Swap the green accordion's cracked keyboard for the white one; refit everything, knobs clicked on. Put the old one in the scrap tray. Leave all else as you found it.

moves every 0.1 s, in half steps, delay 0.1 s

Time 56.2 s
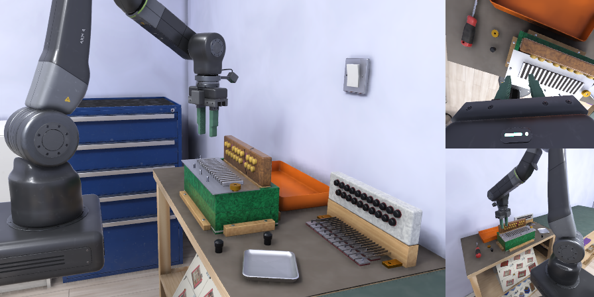C513 R489553515500600501561501421036e425439477

R507500437498590501500
R505500438499590498500
R504500436499592498500
R504498436500592500500
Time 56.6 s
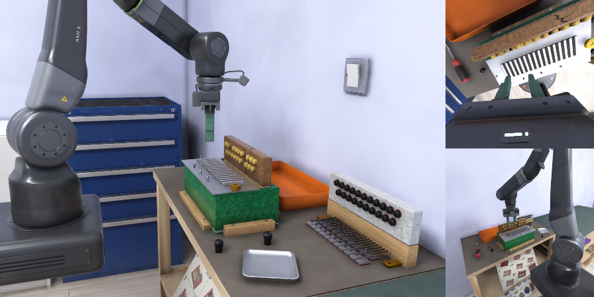C513 R490553501500600500495500400036e424438472

R508498438500590500500
R508500438500590500500
R511502439498592501500
R513504439498592501500
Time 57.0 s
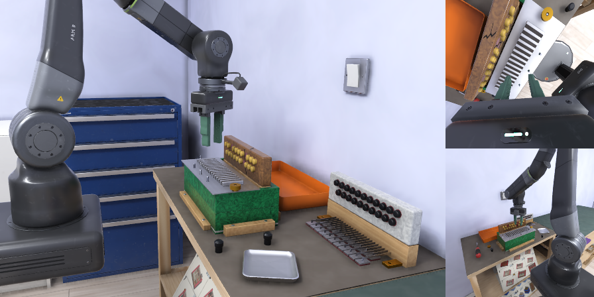C513 R492553487500600501432500427036e423437467

R517506441499590498500
R517506441499590498500
R520506442500592500500
R523508442500592500500
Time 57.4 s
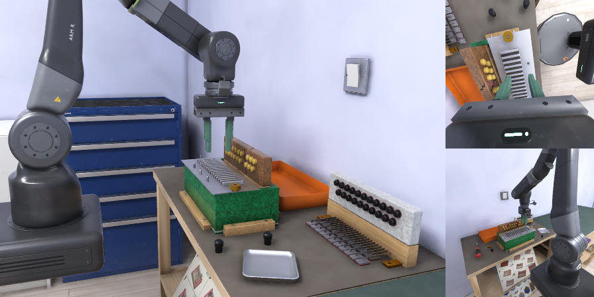C513 R497555474500600500401500488036e426437464

R524510444497590500500
R524510447497590500500
R523510452500590500500
R520512459500584500500
